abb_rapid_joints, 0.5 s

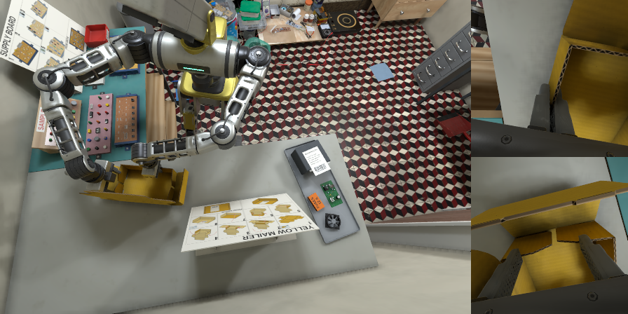R joints 99 45 -110 81 98 -77 -59, 518 -281 80, 1 0 -100, -100 -5 -1, 75. L joints 81 -12 -93 62 83 -84 -12, 430 -129 40, 0 -1 -100, 100 7 0, 3. Torso joints 405. Base. Camera 626 207 935, -32 -2 -95, -14 99 3
T_ROB_R: MoveAbsJ [99.1,45.2,-110.4,80.9,98.3,-76.9,-59.3], vmax, fine, tool0;
T_ROB_R: g_MoveTo 74.5;
T_ROB_L: MoveAbsJ [81.5,-11.5,-93.0,62.2,83.2,-84.4,-11.6], vmax, fine, tool0;
T_ROB_L: g_MoveTo 2.5;
Set_torso [405.4];
Set_base [0.0,0.0,0.0];

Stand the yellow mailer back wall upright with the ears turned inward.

T_ROB_R: MoveAbsJ [98.6,45.1,-110.7,80.9,98.4,-76.8,-59.3], vmax, fine, tool0;
T_ROB_R: g_MoveTo 74.8;
T_ROB_L: MoveAbsJ [83.4,-11.1,-91.1,63.5,84.3,-87.0,-11.5], vmax, fine, tool0;
T_ROB_L: g_MoveTo 28.5;
Set_torso [404.5];
Set_base [-0.1,0.0,0.0];
